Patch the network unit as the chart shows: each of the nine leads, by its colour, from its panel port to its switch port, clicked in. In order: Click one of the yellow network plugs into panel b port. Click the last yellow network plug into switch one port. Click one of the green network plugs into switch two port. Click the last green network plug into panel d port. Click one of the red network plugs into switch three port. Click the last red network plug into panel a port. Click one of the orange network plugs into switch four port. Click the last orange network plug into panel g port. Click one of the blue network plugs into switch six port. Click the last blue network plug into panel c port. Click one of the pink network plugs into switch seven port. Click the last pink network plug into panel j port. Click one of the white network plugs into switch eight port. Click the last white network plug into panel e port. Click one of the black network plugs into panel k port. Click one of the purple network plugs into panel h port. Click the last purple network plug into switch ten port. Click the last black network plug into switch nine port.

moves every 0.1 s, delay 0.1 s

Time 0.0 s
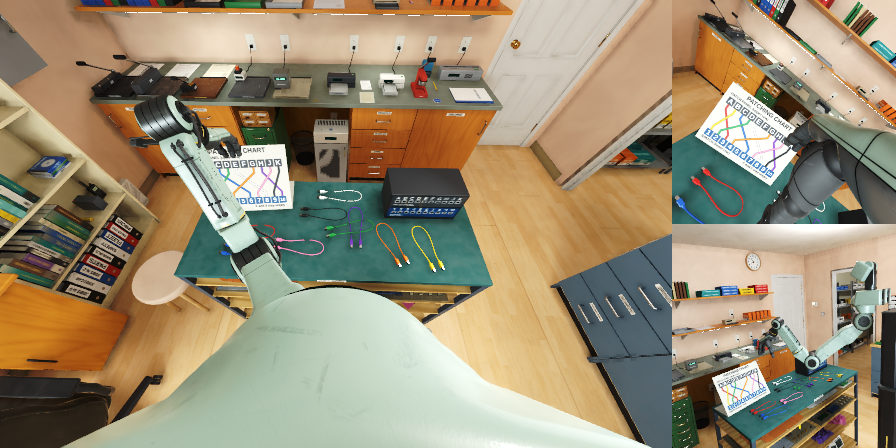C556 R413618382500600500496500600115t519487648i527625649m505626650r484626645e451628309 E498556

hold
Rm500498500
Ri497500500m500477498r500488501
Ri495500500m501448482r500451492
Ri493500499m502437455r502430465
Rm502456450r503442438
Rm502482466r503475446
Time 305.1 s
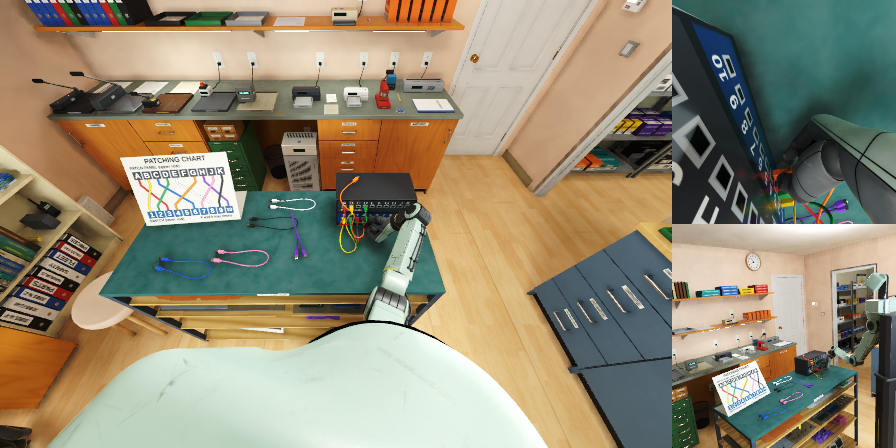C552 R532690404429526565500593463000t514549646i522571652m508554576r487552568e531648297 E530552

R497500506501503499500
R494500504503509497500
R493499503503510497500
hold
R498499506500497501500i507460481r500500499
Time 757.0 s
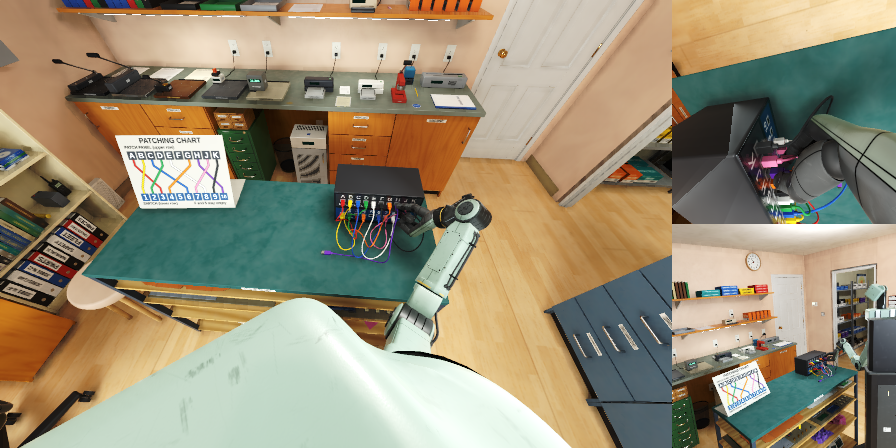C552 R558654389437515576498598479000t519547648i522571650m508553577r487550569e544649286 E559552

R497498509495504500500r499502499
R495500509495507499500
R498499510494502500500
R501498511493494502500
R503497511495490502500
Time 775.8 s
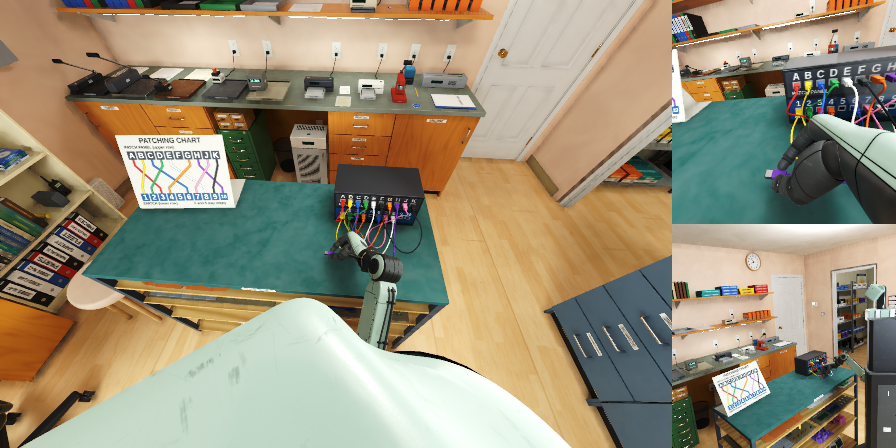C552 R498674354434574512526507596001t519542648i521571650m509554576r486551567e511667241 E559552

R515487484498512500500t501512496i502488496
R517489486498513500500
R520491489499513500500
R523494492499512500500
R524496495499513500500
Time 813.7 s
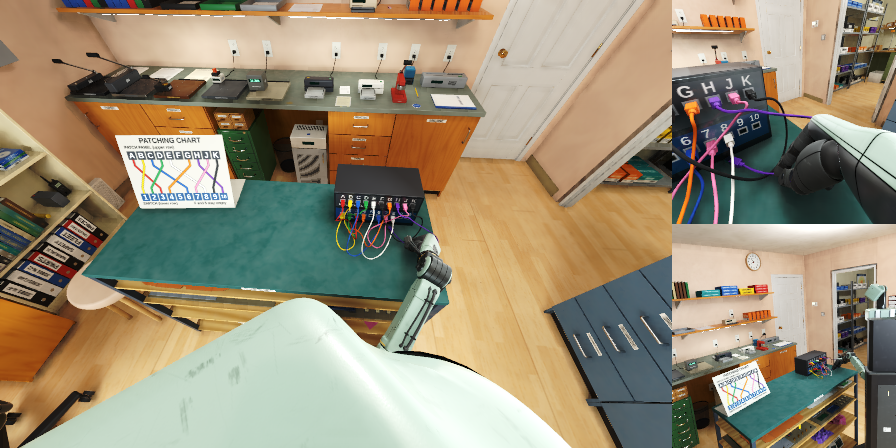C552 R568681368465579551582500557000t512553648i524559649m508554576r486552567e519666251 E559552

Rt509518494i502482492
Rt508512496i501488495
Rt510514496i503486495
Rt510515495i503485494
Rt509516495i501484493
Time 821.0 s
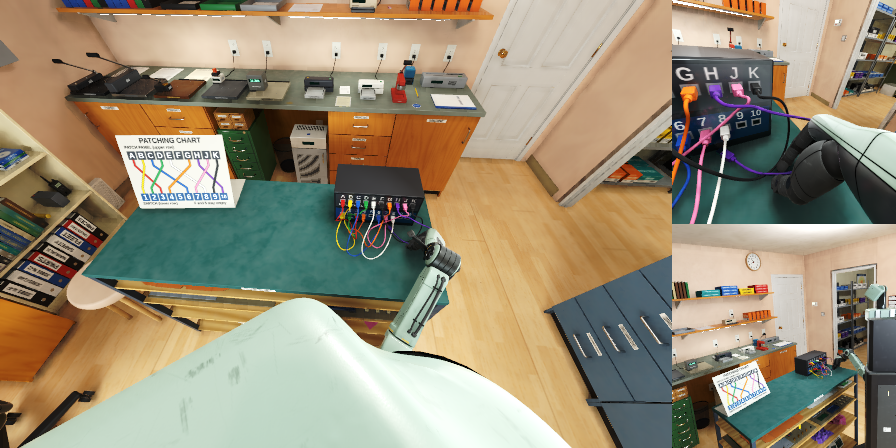C552 R573682369468587536575500567000t520542649i522568651m508553589r487549579e525664259 E559552

Rt499505500i501494499
Rt499505500i501494499
Rt499506500i501495499
Rt499507499
Rt499508499i500499500
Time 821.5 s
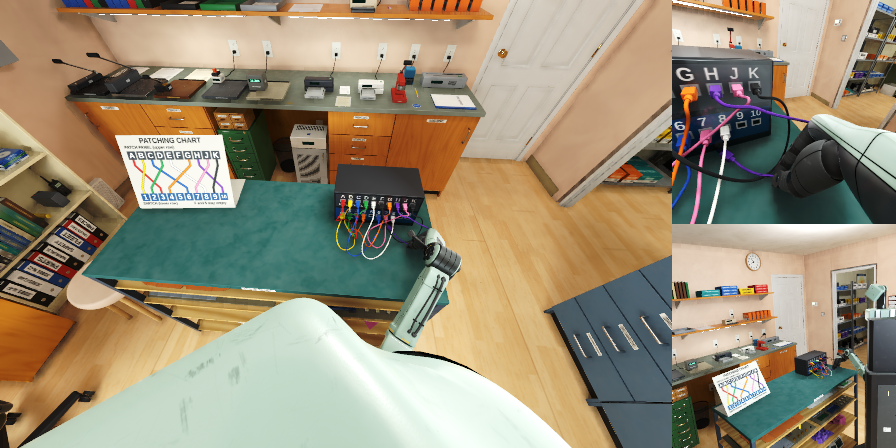C552 R573682369467587536575500567000t521546650i522562650m508553589r487549579e525664259 E559552

Rt500510497i501495498m500500499
Rt500515495i502489496m500500496r500500496
Rt500517494i502484495
Rm500500496
Rm500500496r500500497
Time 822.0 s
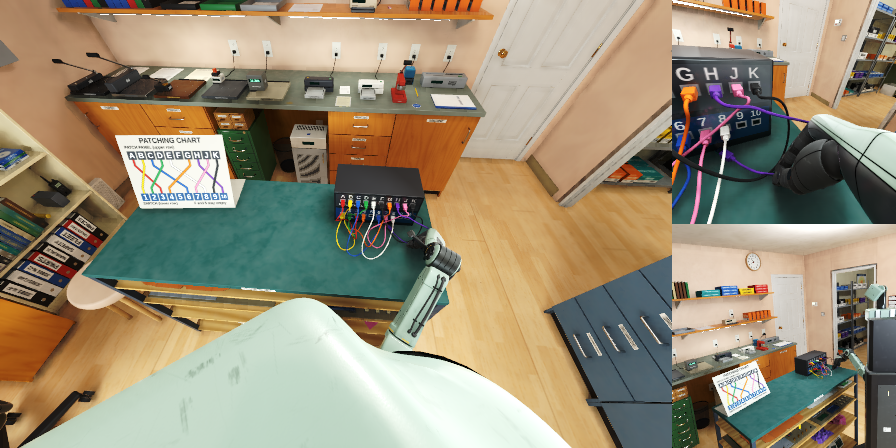C552 R573682369467587536575500567000t520549650i522562650m508553586r487549576e525664259 E559552

Rm500500496r500500497
R500500500m500500496r500500497
R500497500m500500496r500501497
R500494500m500500496r500501497
R500491500t501515495i502488496m500500497r500501497
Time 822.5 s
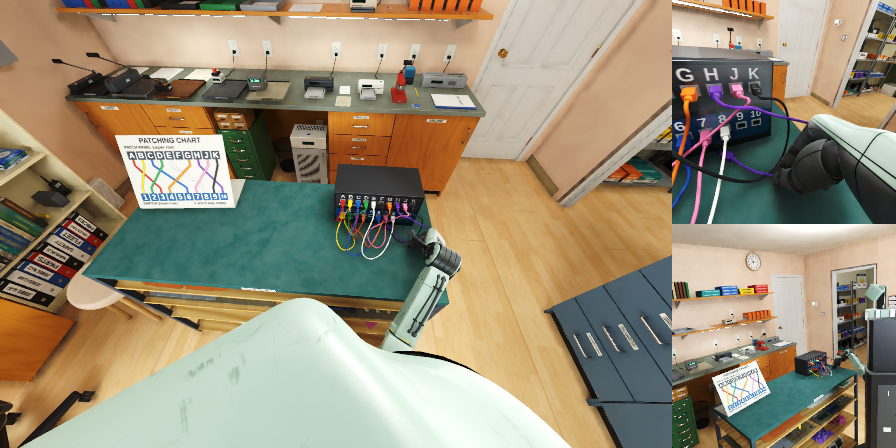C552 R573682369467587536575500566000t519548650i522561650m508553580r487549572e525664259 E559552

R500491500t501512496i502491497m500501498r500501497
R500495500t501513496i502490497m500501498
R500498500t501515495i502488496m500501499r500502499
Rt501516495i502487495
Rt501518494i502485494
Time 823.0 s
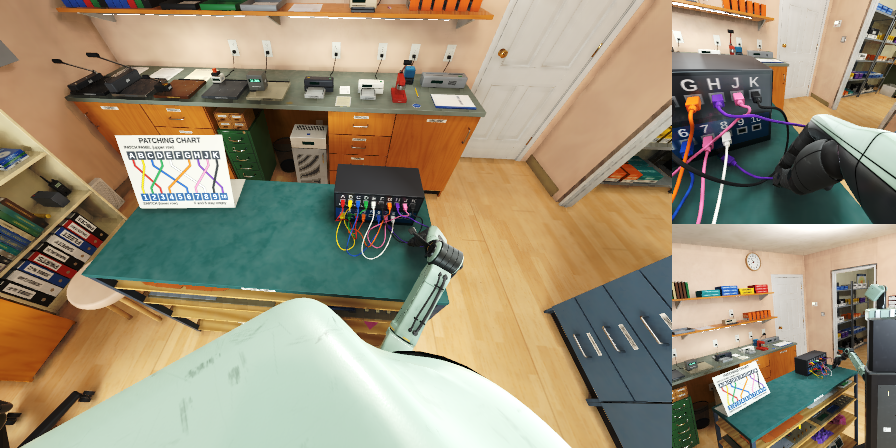C552 R573679369468587536575500566000t519548650i523561650m508554576r487551568e525664260 E559552

hold
hold
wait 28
R499497498500499498500
R498494497500497496500t502511496i502489496m500499502r500499501
R497491495501496494500t501499498i500501499m500498508r500498506
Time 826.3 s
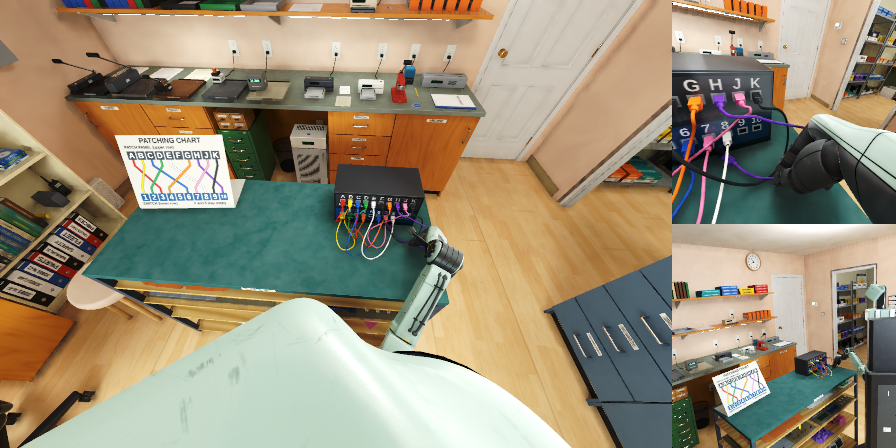C552 R572678368469588536574499567000t519549650i522562650m508554576r487552568e525664260 E559552

R497490493501495492500t500489499i498515501m500499508r500497510
R496488492500494489500t500488499i498513500m500500507r500498509
R497488491500493488500t500490500r500499506
R497489490500493488500m500500503
R498490491500493488500i500501500m500500503
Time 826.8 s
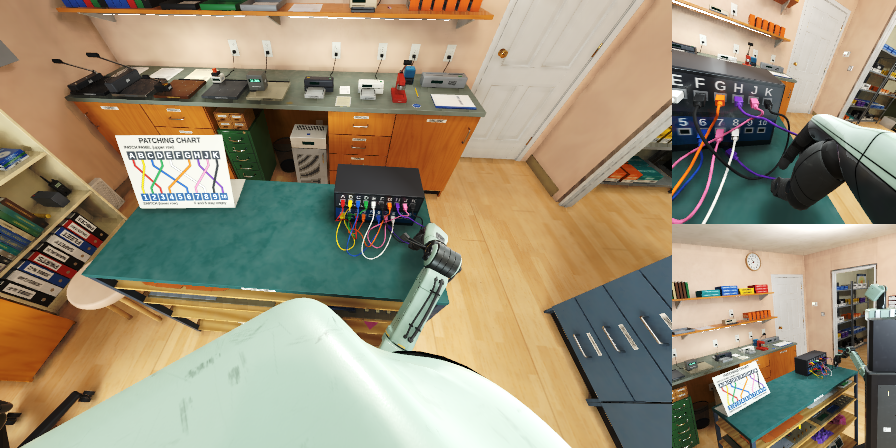C552 R571672364482592534564485575008t519537648i521575650m508553586r487549579e523665257 E559552

R498492492500494489500
R498494493500496491500m500500502
R499496495500497494500
R499496497500497496500
hold
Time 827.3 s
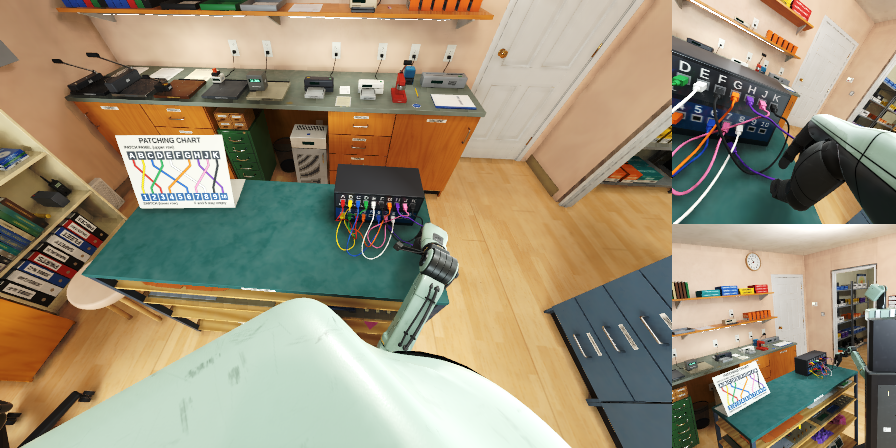C552 R571668360496594533554474580009t520536648i521576650m508553589r487548580e520666253 E559552

hold
hold
R501499499500502502500
R502499497500504504500
R503499496500506506500
R504499495500508508500
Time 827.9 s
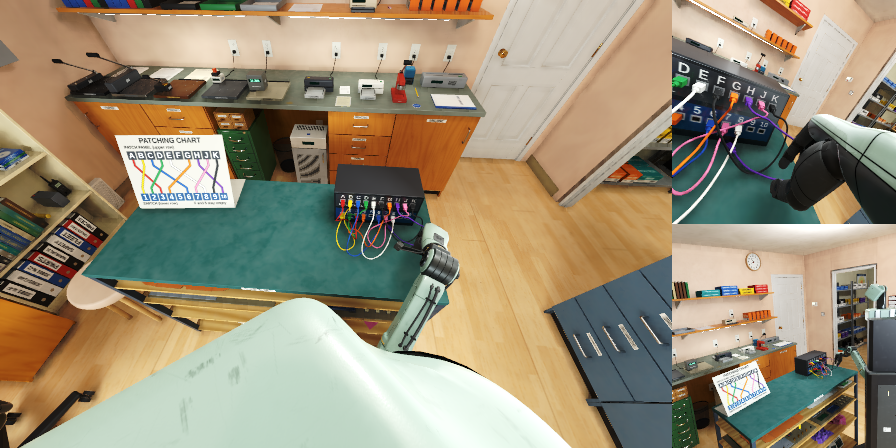C552 R571667359494594533556475579009t520536648i521576650m508553589r487549580e520666253 E559552

R505498493501509511500
R506498492501511512500
R506498492501512512500
R505499492500512513500
R506499492500511513500
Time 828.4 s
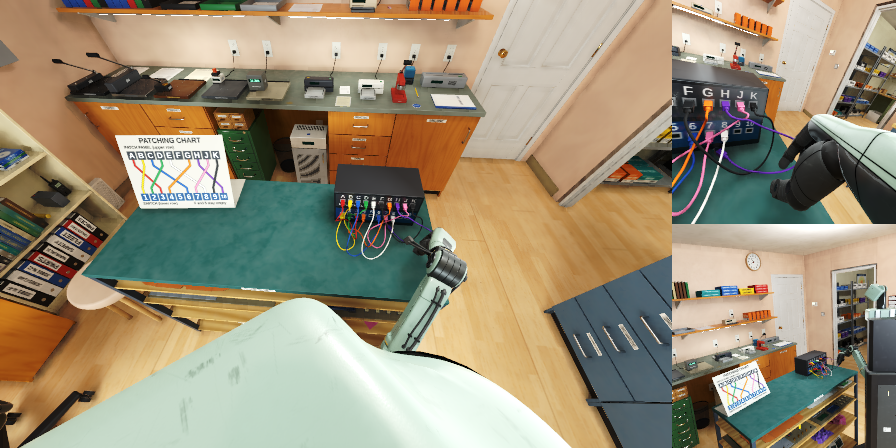C552 R573666356482591537574487567009t520536648i521576650m508553589r487549580e521666253 E559552

R506498492501511513500
R505498491501512513500
R505499491500512513500
R505499492500512513500
R506499492500512513500
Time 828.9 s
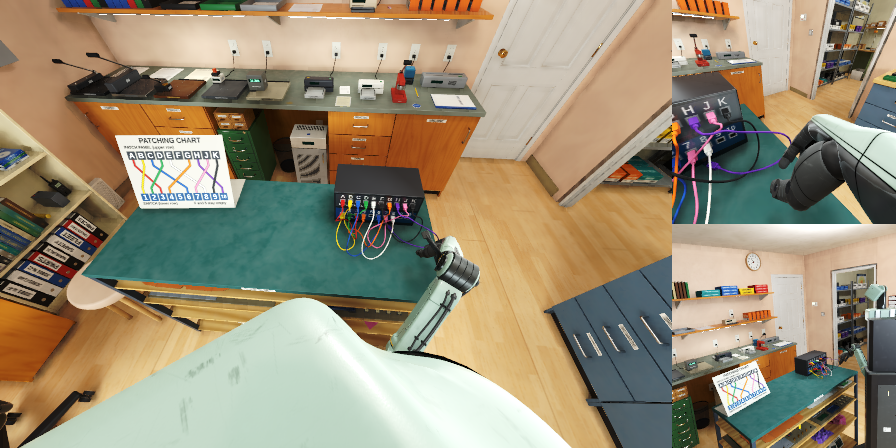C552 R576665352468584544587508548009t520536648i521576650m508553589r487549580e523665254 E559552

R506499491501511513500
R505499491501511512500
R504499492501512512500
R503500494501513511500
R501502497502514508500
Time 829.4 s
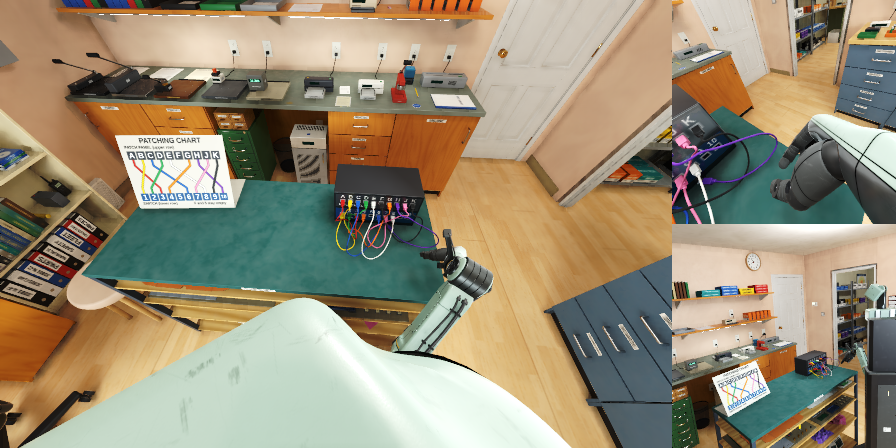C552 R578665347460574554592529528009t520536648i521576650m508553589r487549580e524665254 E559552

R499503500503516505500
R498504501504517504500
R498504501504516504500
R498504501504516504500
R498504502504517504500
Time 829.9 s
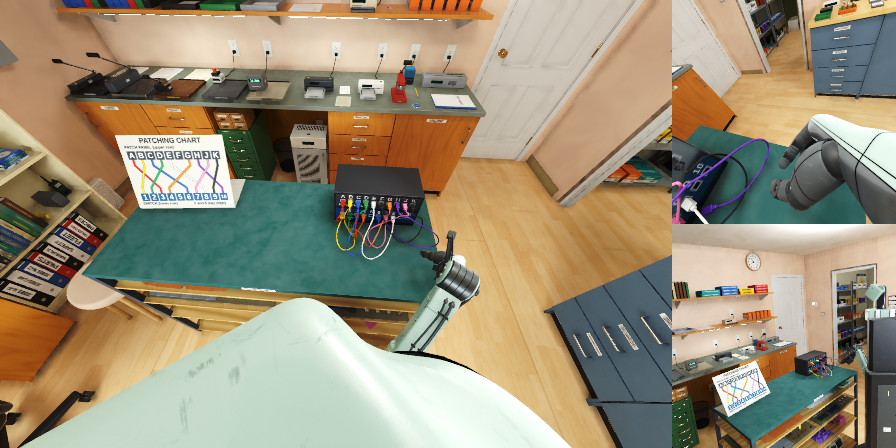C552 R579666347470566569592539502009t520536648i521576650m508553589r487549580e520666250 E559552

R498504502504517504500
R498503502504517504500
R497504502504517504500
R497504502504516504500
R498504502503516504500
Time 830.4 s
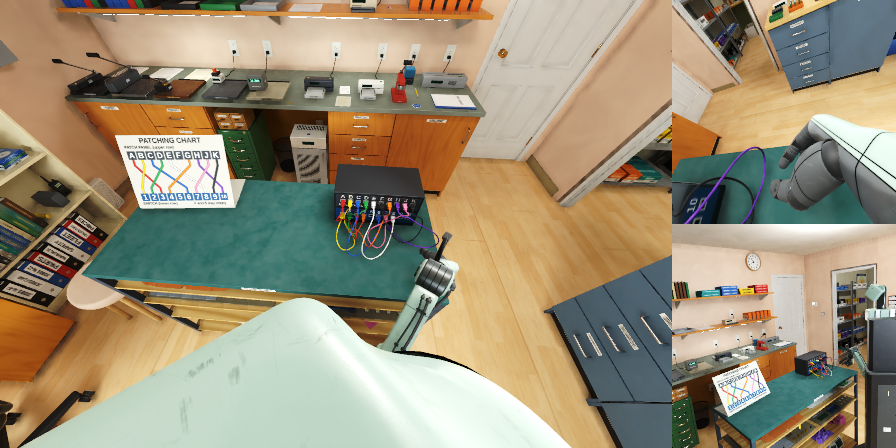C552 R578668349490558581585547476009t520536648i521576650m508553589r487549580e515667246 E559552

R498504503503517504500
R497504504504517504500
R497504503504516504500
R497504503504516504500
R498504503504517504500
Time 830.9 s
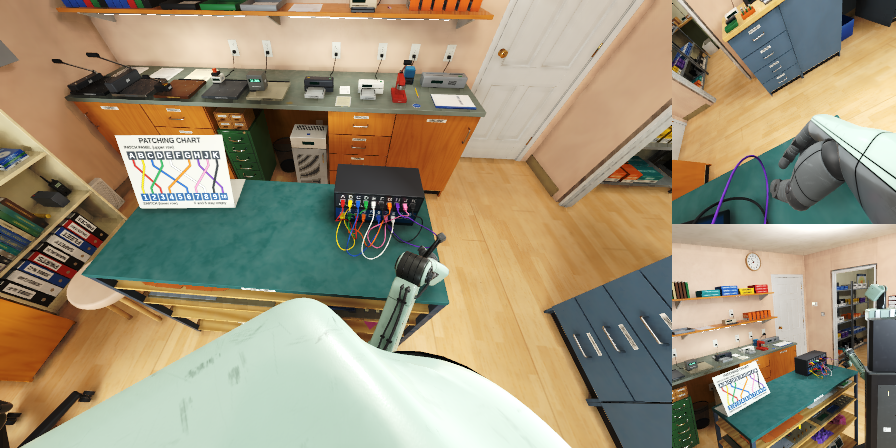C552 R578669350513552584570556455009t520536648i521576650m508553589r487549580e514667247 E559552

R498504503504517504500
R497503503504516504500
R497503504503516504500
R498503504503515504500
R499503504503513504500
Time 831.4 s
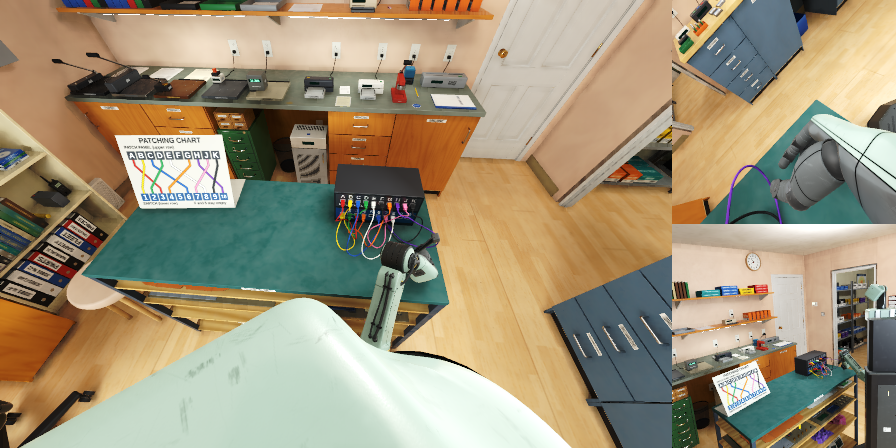C552 R577671352536548580548564440009t520536648i521576650m508553589r487549580e515666252 E559552

R499503503503511503500
R499502502502508502500
R499501501501506502500
hold
hold
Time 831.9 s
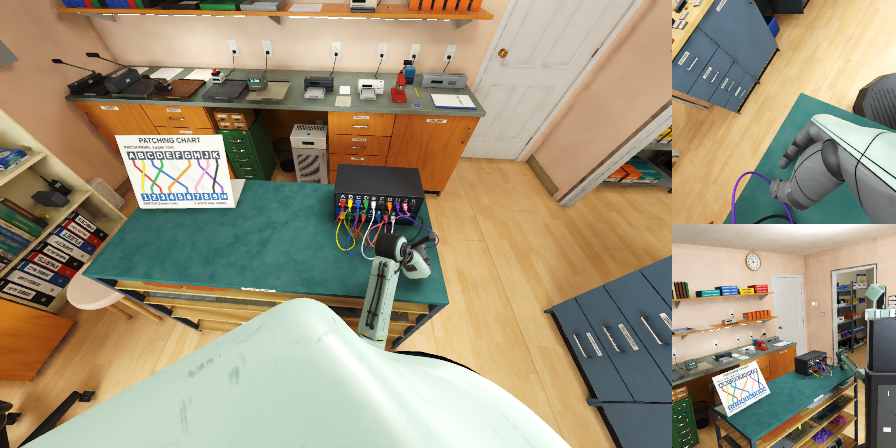C552 R577672353549546574532569436009t520536648i521576650m508553589r487549580e515665257 E559552

R500500500500500500500
hold
hold
R504502503500500497500
R509504505500499494500
R513506507500499492500
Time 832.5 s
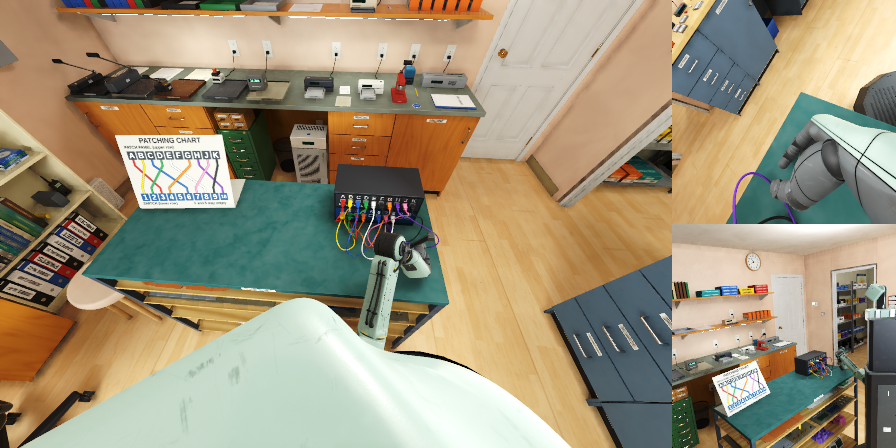C552 R579673354550545574534568435009t520536648i521576650m508553589r487549580e515665258 E559552

R516508510500499491500
R517510513500500492500
R517510516501500493500
R514508515
R509507511
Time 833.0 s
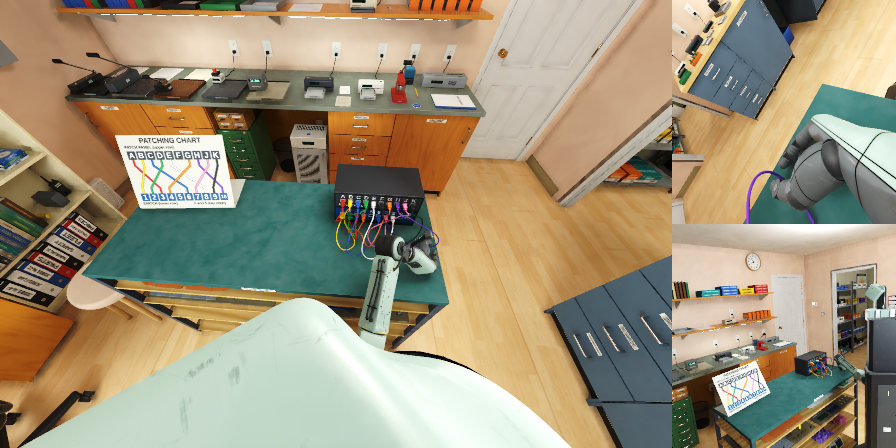C552 R588677361555537575544563436009t520536648i521576650m508553589r487548579e516665260 E559552

R505507506
hold
hold
Rr500502503
hold
R501504502499502499500
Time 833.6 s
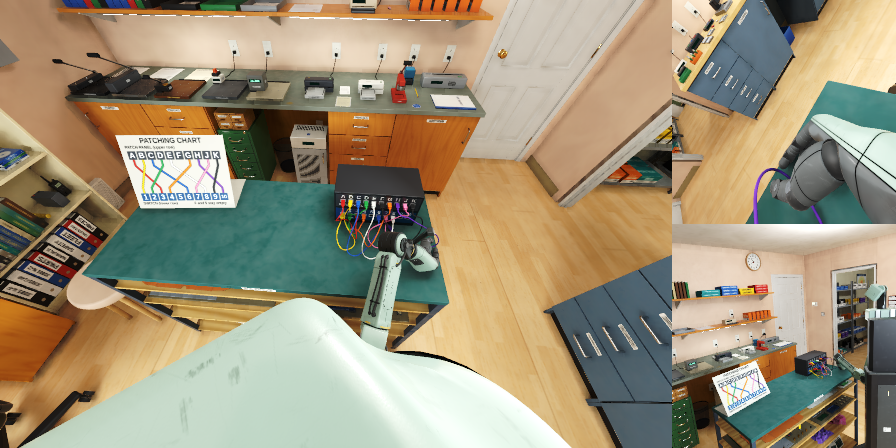C552 R589677363555539574544563435009t520536648i521576650m508553589r487547578e518664263 E559552

R500503501497503500500r500502504
R500501501496504502500r500502503
R499500500494505502500r500502503
R499498499494505502500
R499497500496504502500
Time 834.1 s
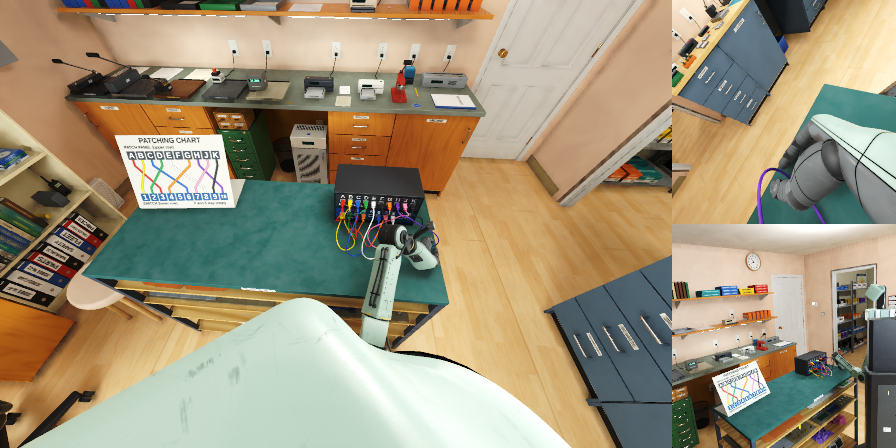C552 R589678363558546568538559428009t520536648i521576650m508553589r487549581e519662268 E559552

R499498500498502501500r500499499
Rr500499498
R500500500
hold
Ri500497500
Rt500504500i501494500
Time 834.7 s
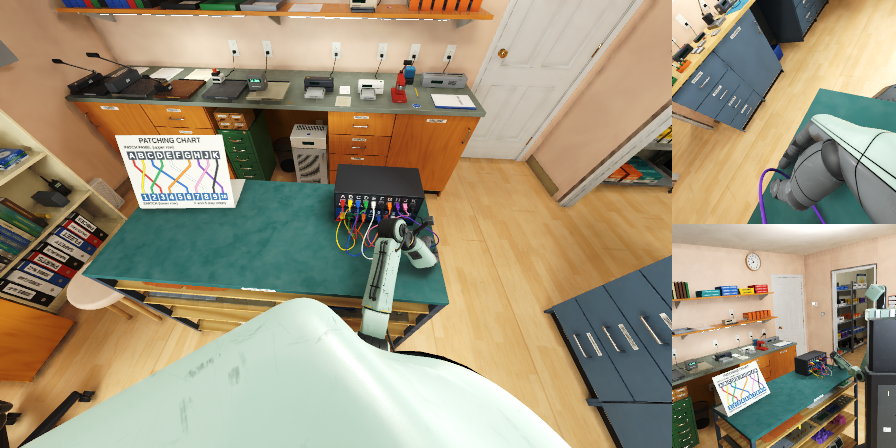C552 R589677363559550564534556425009t520536648i521576650m508553589r487549580e519661272 E559552

hold
Ri501494500
Rt500503500i501494500
Rt500503501i501494500
Rt500503500i501494499
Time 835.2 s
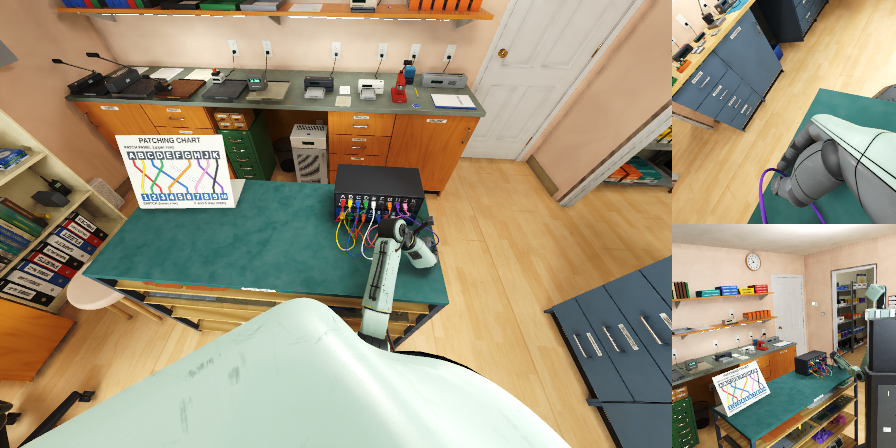C552 R589677363559549564534556425001t520541648i522568651m508553589r487549580e519661272 E559552

Rt499505500i500494499
Rt499506500i500495499
Rt500506500
Rt500508499
Rt500505498
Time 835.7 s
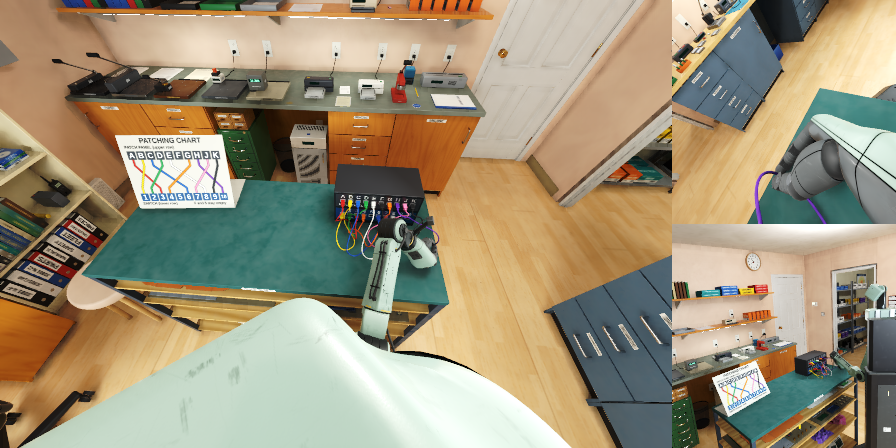C552 R589677363559549564534556425000t520544650i522563651m508553589r487549580e519661272 E559552

Rt501510497i502491497m500500499r500500498
Rt501515495i502486495m500500496r500500496
R500497497501498499500t501517494i503485494
R500494493501496497500t501516495m500500496r500500496
R499491489502494496500m500500496r500500497
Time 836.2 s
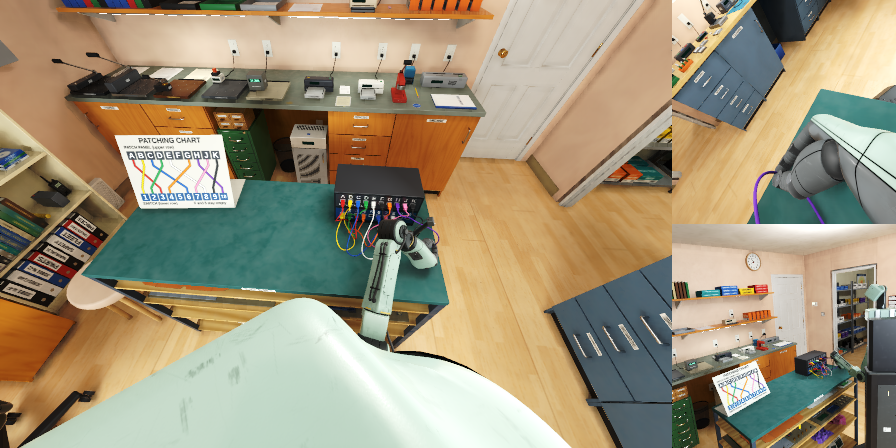C552 R589676362558548565536556426000t520547649i523561650m508553585r487549576e519662271 E559552

R499489488503492495500m500500496r500500497
R499488488503491494500m500500496r500500497
R499488488503492494500m500500496r500501497
R499488488502492495500m500500496r500501497
R499488489502491495500r500501497
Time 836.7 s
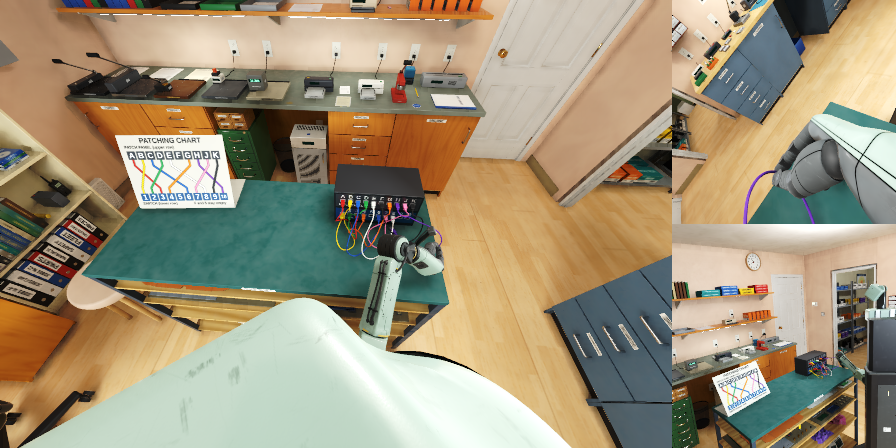C552 R588670356552540576552555435000t521548649i524562650m508553579r487549571e516665258 E559552

R499488491502491495500m500501498r500501497
R499488493501491495500
R499488494500491495500m500501499r499502499
R499488494500491496500
R498487495500491496500
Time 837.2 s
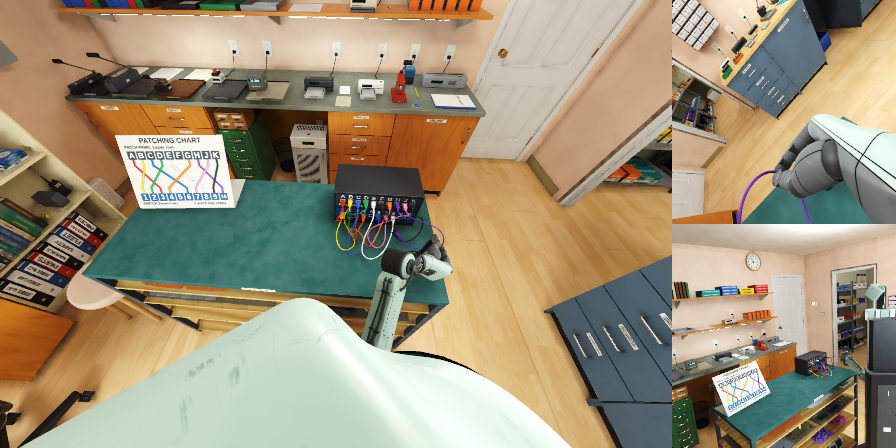C552 R587663352541535584567551446000t521548649i524562650m508554576r486552568e513667248 E559552

R499487494500491495500
R499488494500491496500
R499488494500491496500
R499487495499491496500
R499488497499490497500
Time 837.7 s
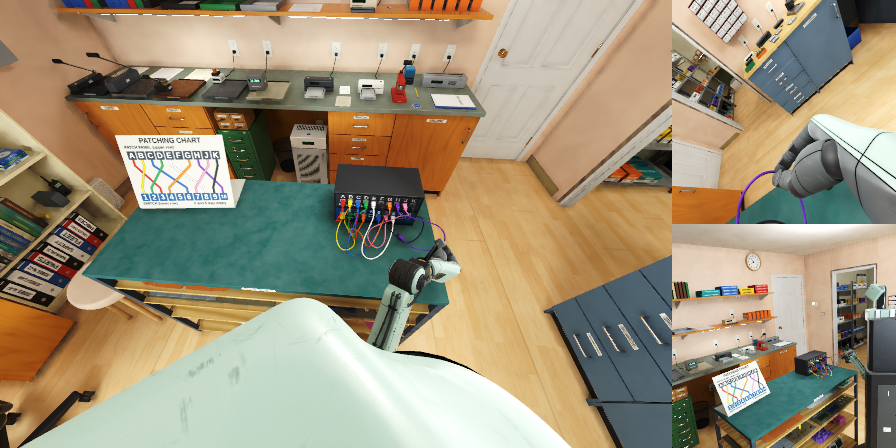C552 R586656349528533590579545459000t521548649i524562650m508554576r486552568e511667241 E559552

R499489499498490498500
R499489499497491499500
R499489500496491500500
R499489501496490500500
R499489500496490499500
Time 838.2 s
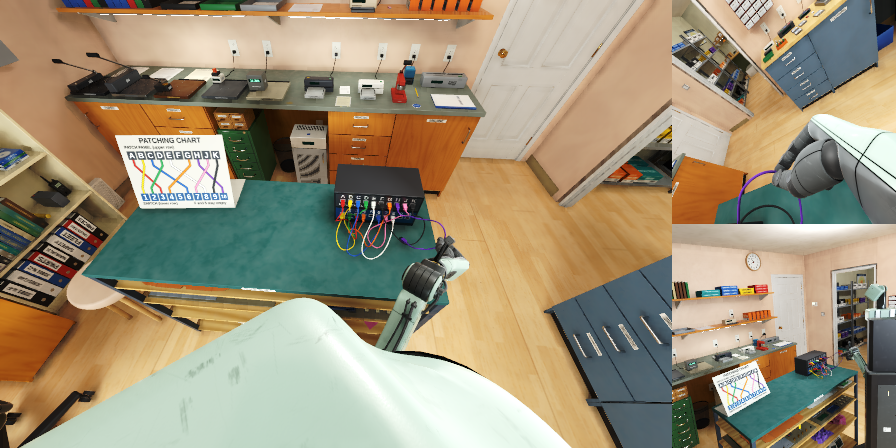C552 R584649349512537592587541472000t521548649i524562650m508554576r486552568e512667242 E559552

R499489500496491499500
R499489501496491500500
R500489501496491500500
R500489500496490500500
R499490500496490500500
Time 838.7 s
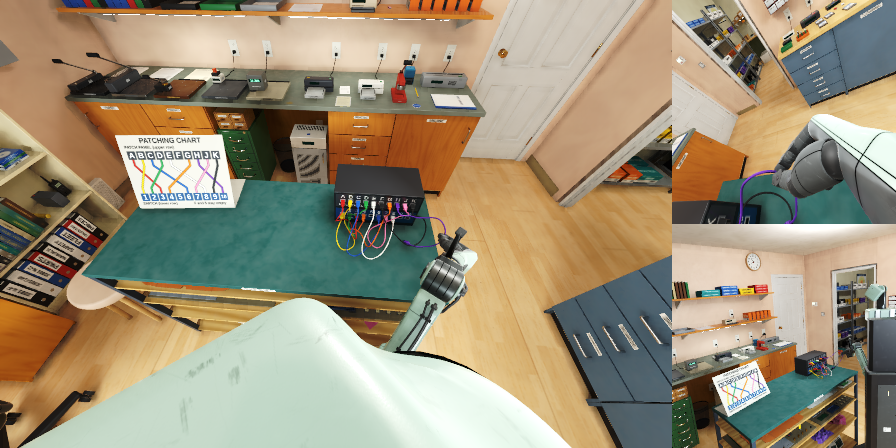C552 R583644349496544590591539485000t521548649i524562650m508554576r486552568e516667247 E559552

R499489501496491500500
R499489501496491500500
R499490501496491499500
R499490501496491499500
R500491501497492500500
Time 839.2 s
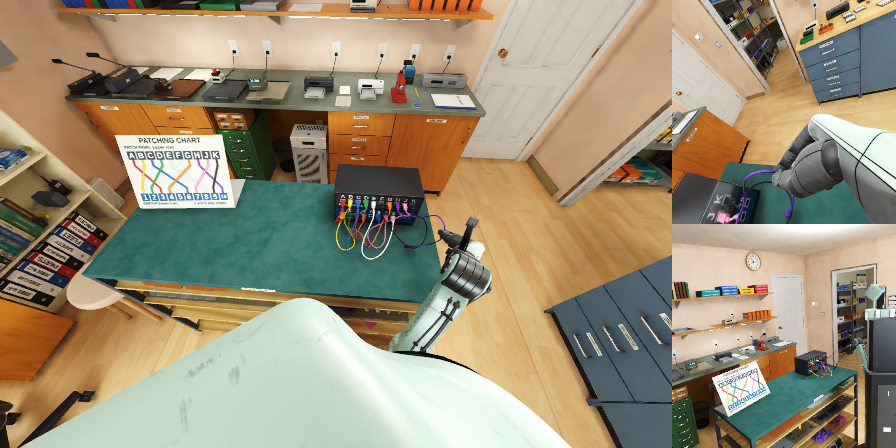C552 R582638349481551584593537499000t521548649i524562650m508554576r486552568e524665255 E559552

R500493500498494500500
hold
R500499500499499500500
hold
hold
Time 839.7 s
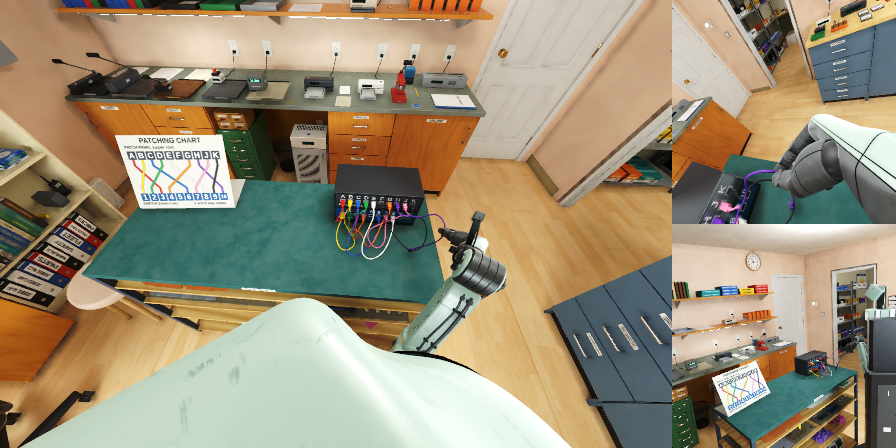C552 R582636349475553581593537505000t521548649i524562650m508554576r486552568e529664258 E559552

R500500500
R499499500
R497493503501500498500
R496487505501500495500
R494483507500500493500
R493482508500500493500
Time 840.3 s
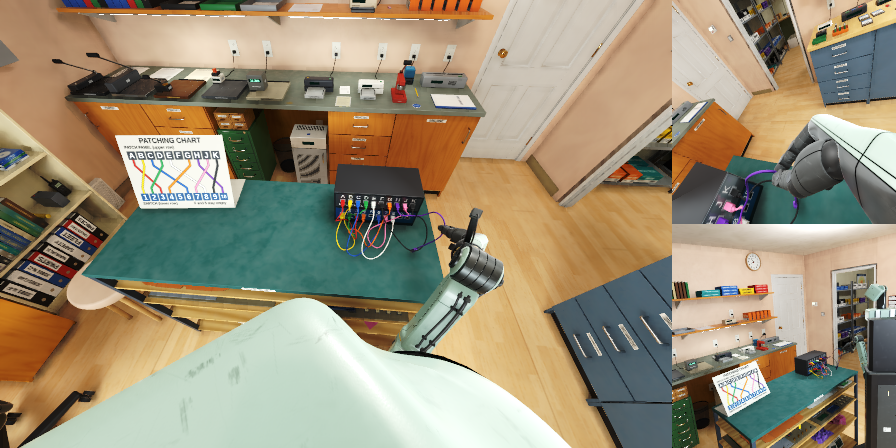C552 R581633350477554581594534505000t521548649i524562650m508554576r486552568e529663260 E559552

R493481507501500492500
R493482505501500492500
R493488502500501492500
R493492499499501492500
R493495496498501493500
